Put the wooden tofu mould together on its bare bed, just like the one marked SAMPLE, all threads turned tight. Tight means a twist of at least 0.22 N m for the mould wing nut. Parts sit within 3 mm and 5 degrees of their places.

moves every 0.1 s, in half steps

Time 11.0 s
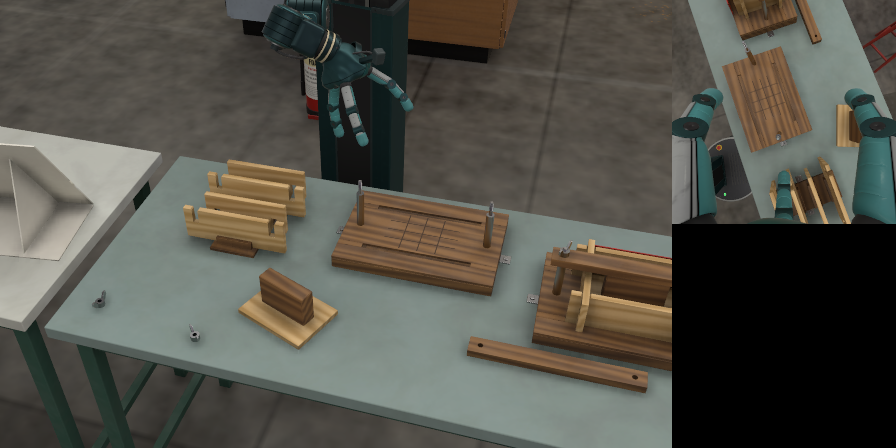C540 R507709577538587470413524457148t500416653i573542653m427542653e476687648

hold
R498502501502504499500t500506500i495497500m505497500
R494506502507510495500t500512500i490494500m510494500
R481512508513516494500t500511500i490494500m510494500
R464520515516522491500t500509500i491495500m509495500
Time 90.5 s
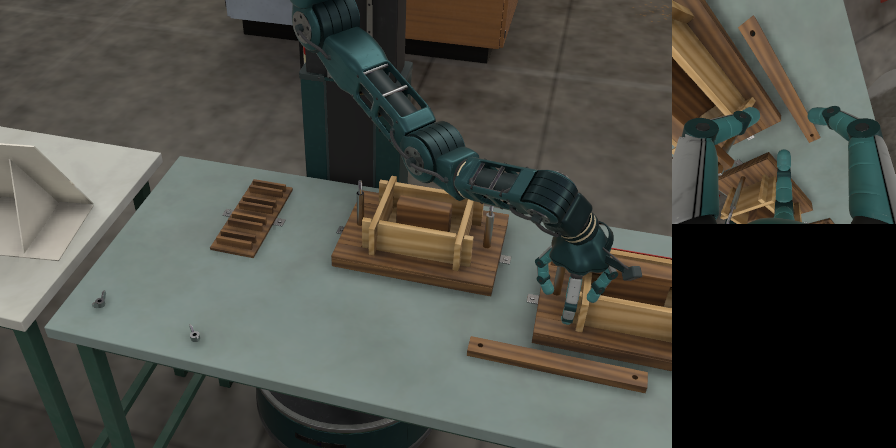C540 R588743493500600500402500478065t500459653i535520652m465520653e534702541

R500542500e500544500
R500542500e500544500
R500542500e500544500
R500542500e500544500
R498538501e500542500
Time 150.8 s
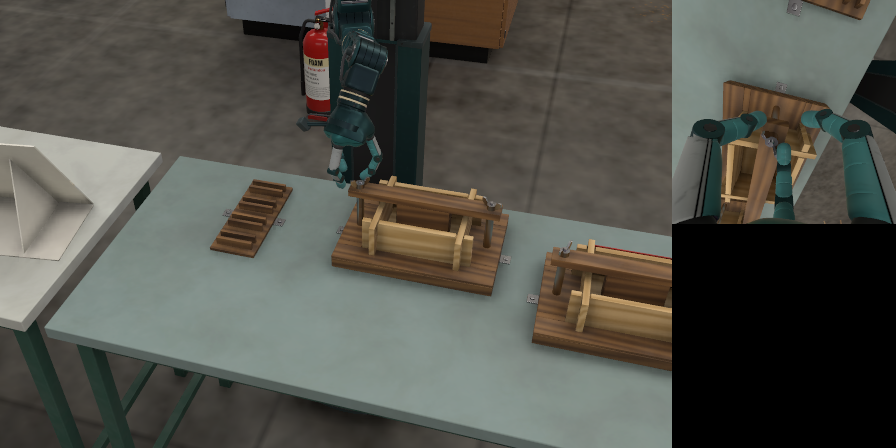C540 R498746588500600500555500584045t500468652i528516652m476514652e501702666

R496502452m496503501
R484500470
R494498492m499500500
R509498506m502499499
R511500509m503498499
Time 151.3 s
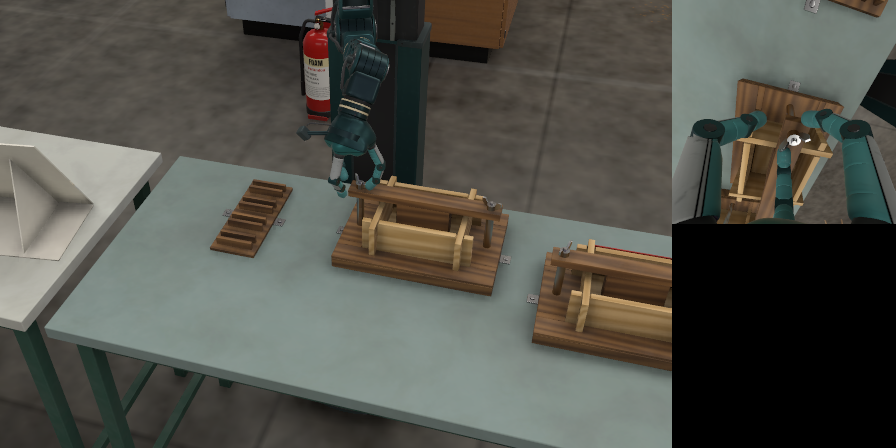C540 R498747582500600500554500584050t500468652i528516652m470518653e501702661

hold
hold
R500500500
R500500500500498500500t500502500i498499500m502499500
R507500500500488500500t500507500i493496500m507496500
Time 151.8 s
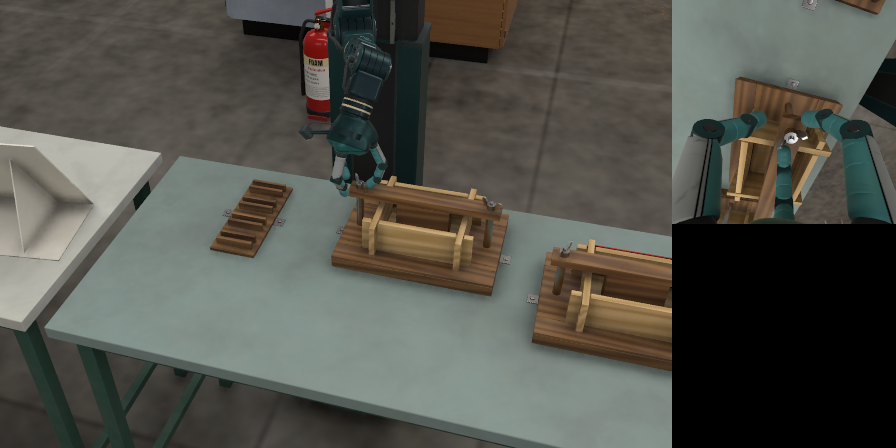C540 R499747582500600500554500584048t500468652i528516652m472516652e501702661

R514498500500478500500t500511500i490494500m510494500
R514498500500478500500t500502500i497498499m504498499
R509500499500484500500t500504499i494497498m506496498
R503500498500492500500t500503500i498499500m503498500
Rt500502500i497499500m503498500
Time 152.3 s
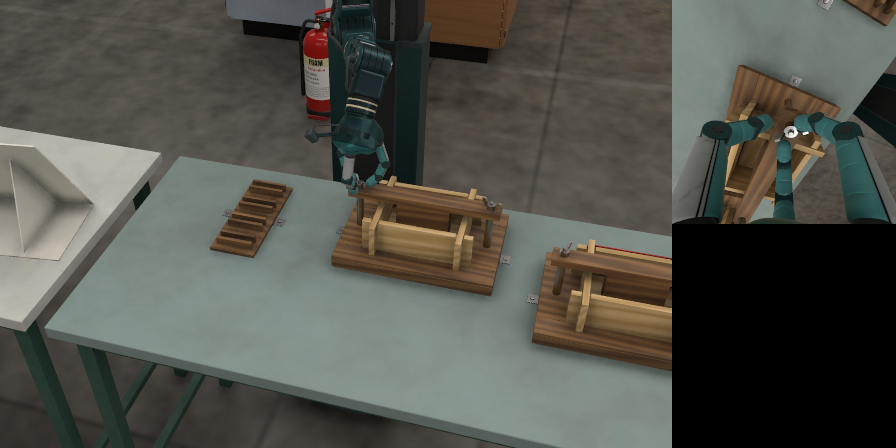C540 R501747582500600500541500591028t500477652i519511651m481511651e501702662

Rt500503499i496498499m504498499
Rt500499500i501501500m499500500
Rt500502499i497499499m503498499
Rt500499501i501501501m499501501
Ri499500500m501500500
R500500500500510500500t500502500i497498499m503498499
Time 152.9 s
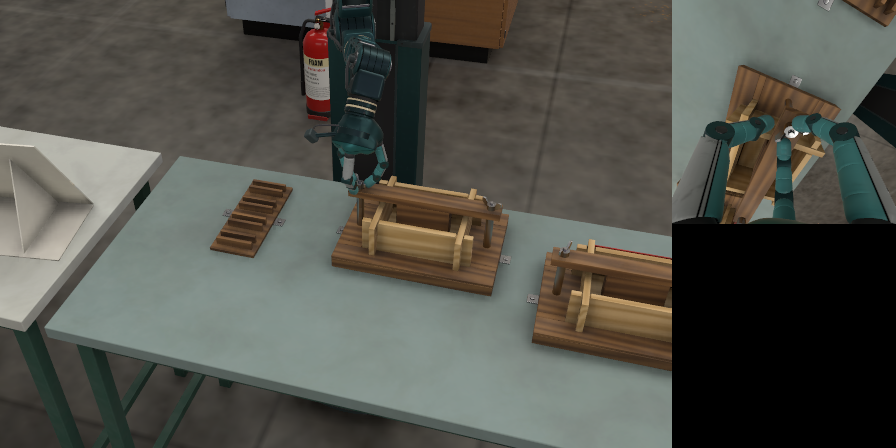C540 R501746582500600500542500591025t500478652i517510651m483510652e501702662

R498500501500522500500t500501501i501500501m499501501
R497500502500530500500t500501500i499499500m501499500
R497500502500534500500t500502499i497498499m504498499
R498500501500536500500t500500501i502501501m499501501
R498500501500536500500t500499500
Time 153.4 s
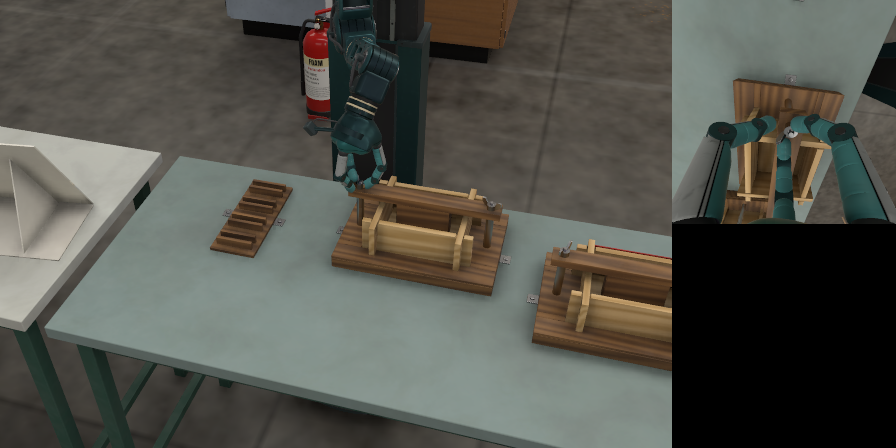C540 R501746583500600500566500575023t500480652i516509652m482510653e501702660

R498500501500536500500t500499501
R499500503501536502500i503502501
R499502503501536502500
R501502502500534500500
R501500502500536500500m502499499
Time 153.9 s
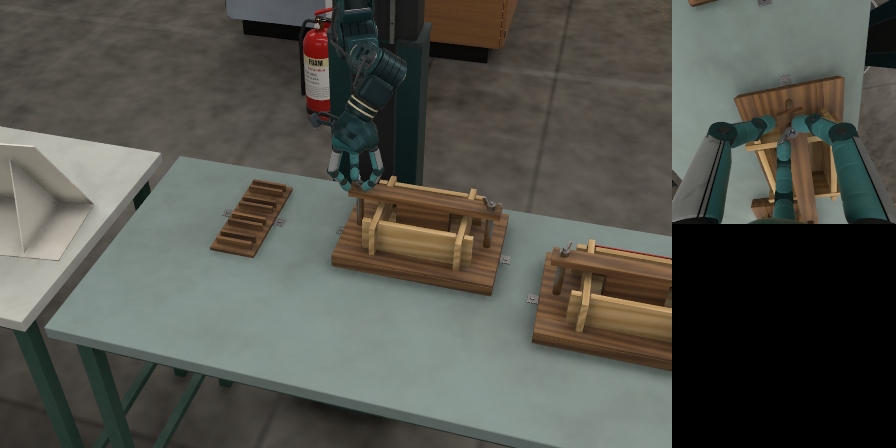C540 R500746583500600499585500553026t500479653i517510652m480512654e502703656

R501500504502536499500i503502502
R502502503502536499500m503498498
R501502502500536500500i504502502
R503500501500530500500m505497498
R503500501500522500500
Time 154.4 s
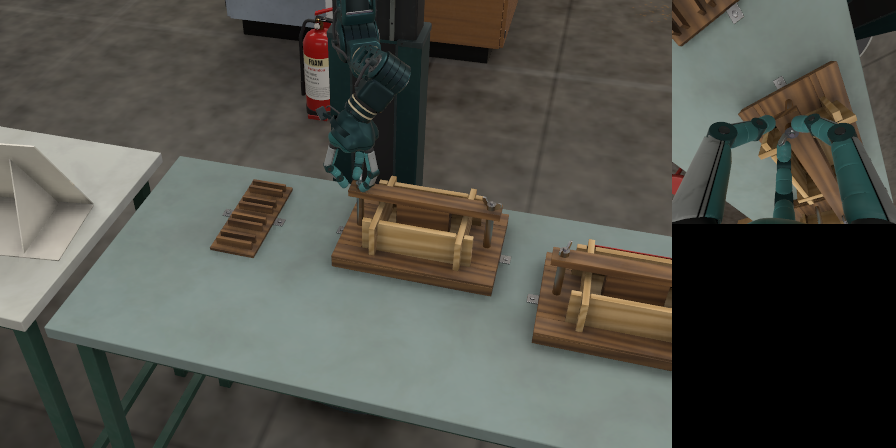C540 R499746584500600500597500523027t500479653i517510652m478512653e503702651

R504500499500512500500i505503501m507496497
Rm508496497
Rm508495497
Ri506503502m509495497
R502500499500500500500m509495496
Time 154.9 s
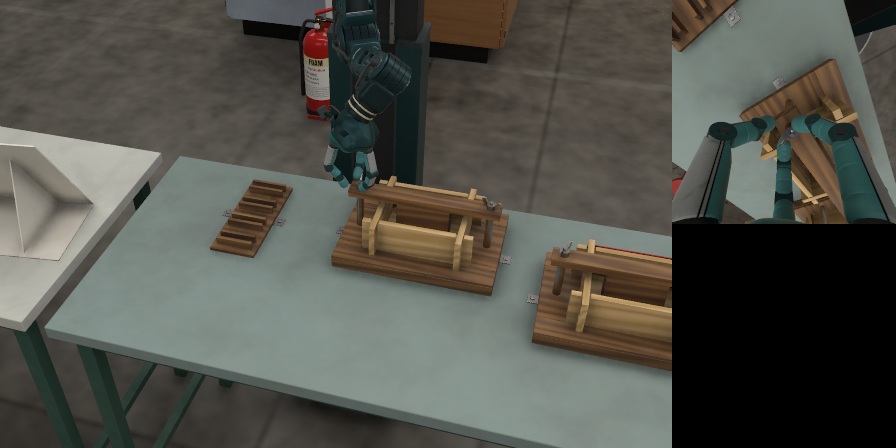C540 R499746584500600500598500520026t500479653i517510652m479512653e503702651

Rm509495496
Ri506503502m510494496
hold
R500500500500500500500m511494496
hold
Rm511493495
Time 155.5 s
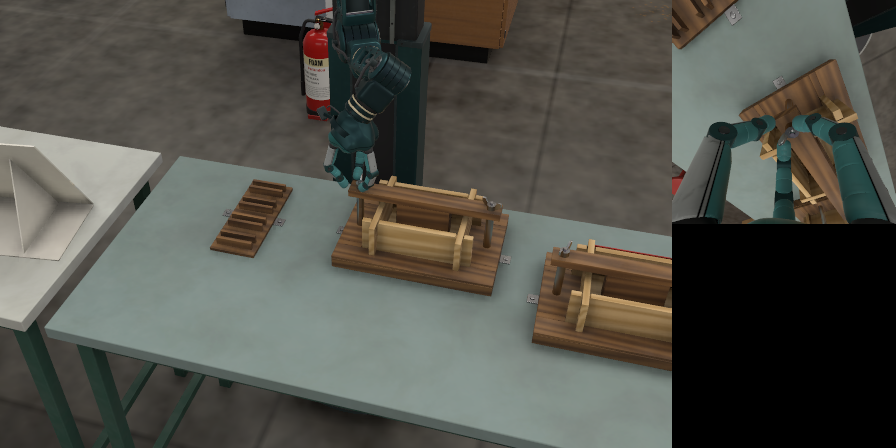C540 R499746584500600500598500522026t500479653i518510652m480512653e503702651

Ri506503502
Rm512493495
R502500499500500500500t500494500i512507502m507496495
R503500501500494500500t500488500i518511501m501500496
R504500499500484500500t500484500i525515500m494504496
R504498499500474500500t500483499i530517498m486508497
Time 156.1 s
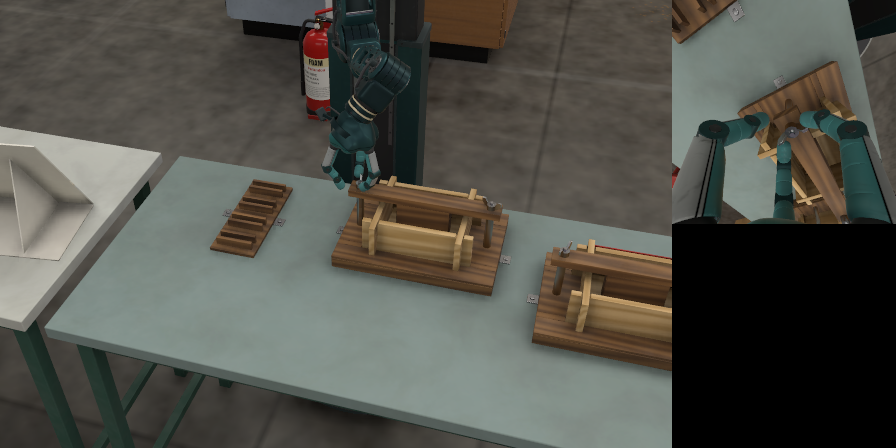C540 R500747584500600500596500528044t500468653i531518653m479512650e502703652

R503484498498468501500t500486500i516509498m482510500
R501464497496468501500i501501500m486508503
R500454493487478502500i494496501m492505503
R500454486474490501500t500499500i493496501
R500456476467498501500
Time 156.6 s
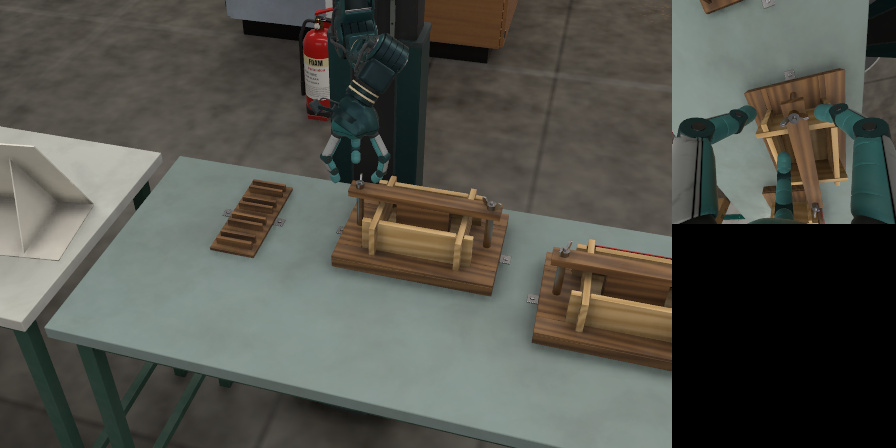C540 R500738581500599490587505548075t500455653i541524653m461522652e501702657

R500458468464500501500
R501462463464500501500
R502466460464502501500
R500468458462502502500
R499470460462500502500
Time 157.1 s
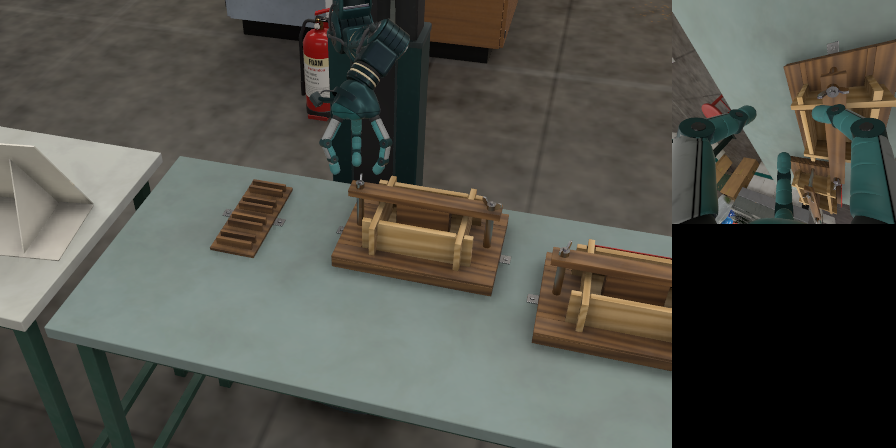C540 R500727571499591458588522543074t500455653i540523653m461523652e500702662

R498472465466498499500
R498476472470498499500
R498484482477500501500
R498492489484500501500
R498496494490500500500
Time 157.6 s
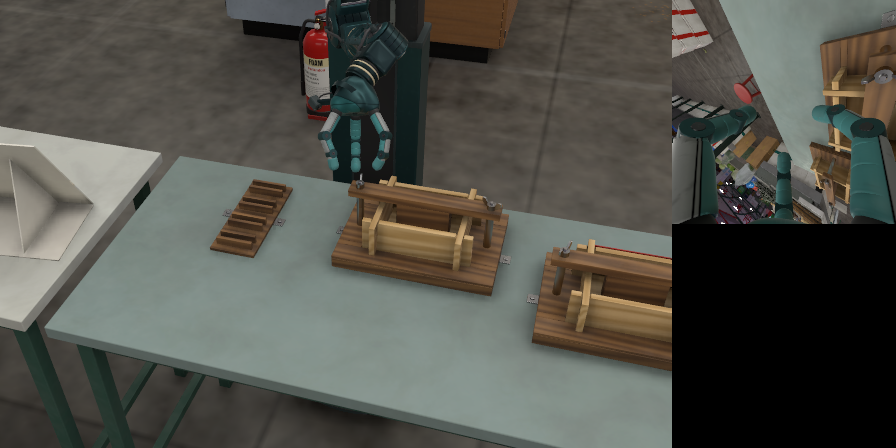C540 R500722563499578437587532538074t500455653i540523653m461523652e498701667

hold
hold
hold
hold
hold
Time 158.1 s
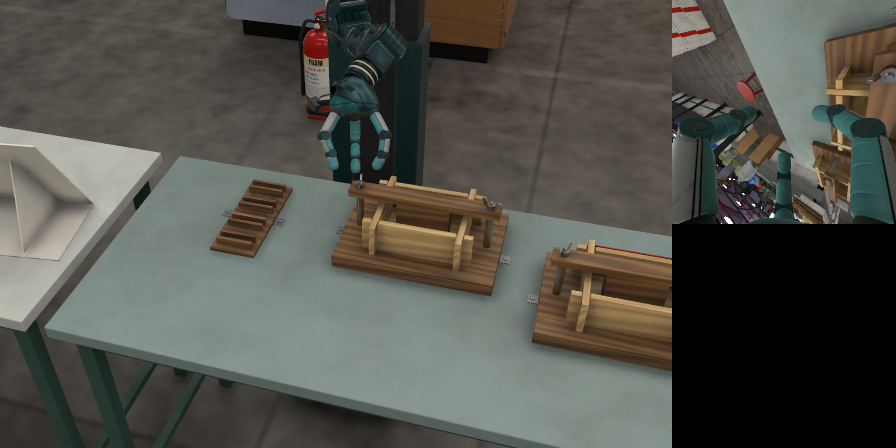C540 R500721563499576436587532537074t500455653i540523653m461523652e498701668

hold
hold
hold
hold
hold
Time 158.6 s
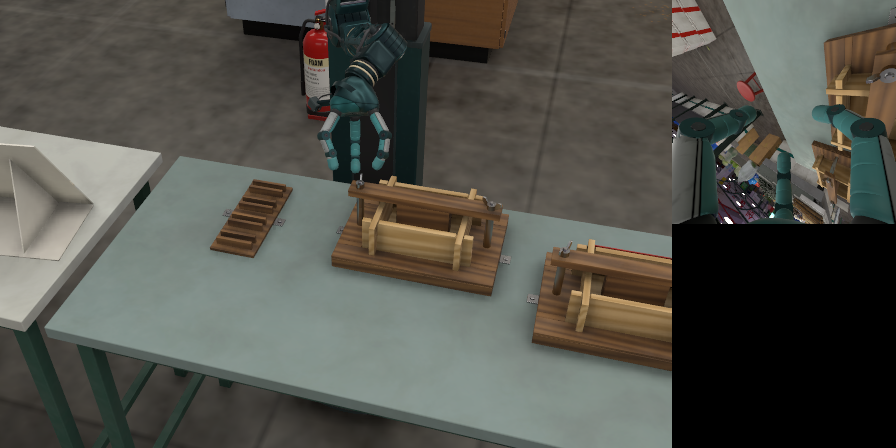C540 R500721563499577436587532537074t500455653i540523653m461523652e498701668

done
